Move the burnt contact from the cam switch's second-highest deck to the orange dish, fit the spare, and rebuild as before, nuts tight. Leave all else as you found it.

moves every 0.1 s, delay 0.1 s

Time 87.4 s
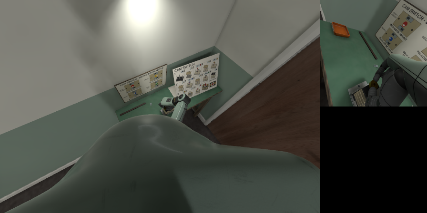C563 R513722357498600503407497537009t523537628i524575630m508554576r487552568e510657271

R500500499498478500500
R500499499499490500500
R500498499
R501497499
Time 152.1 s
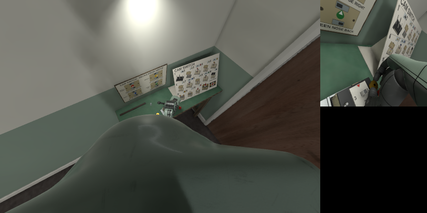C563 R530722366502600503547497588009t522536628i524576630m508553589r487549580e500661251

R500500500500484500500t500499500i500499499
R501500500500480500500t500502499i500497498m500500498r500500498
R500500500500477501500t500506498i501495497m500500496r500500496
R500500500500476501500
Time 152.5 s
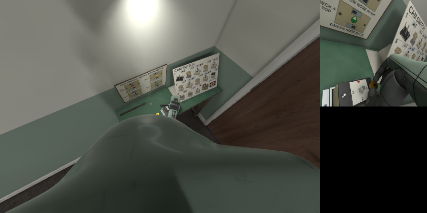C563 R530722366501600503523497597009t523536628i524575630m508553588r487549578e500661252

R500500501500476500500t500506498i501494498m500500496r500500497
R500500501500475500500m500500496r500500497
R500500501500473500500i501494498m500500496r500500497
R500500501499471500500t501506498m500500496r500501497
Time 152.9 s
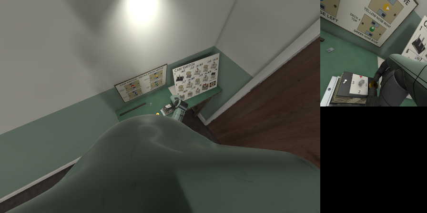C563 R530721366500600503484497599008t522537628i524574630m508553582r487549574e503661257

R500500501499469500500m500500496r500501497
R500501500500466500500
R500501500500463500500m500501497r500501497
R500501501499462500500
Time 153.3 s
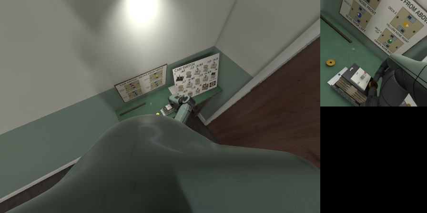C563 R530721366499600503438497579008t522537628i524574630m508553578r487550570e510658267

R500501501499462500500
R500501500499462500500r500501498
R499501500498462500500
R499501500498466500500
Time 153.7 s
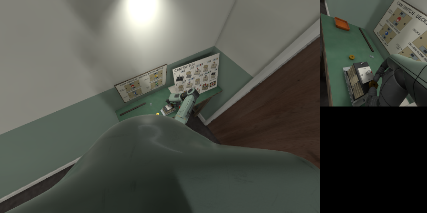C563 R530721367498600502405497531008t523537628i524574630m508554576r487551568e520651284

R500501500499472500500
R500500500499482500500
hold
R500501499499499499500
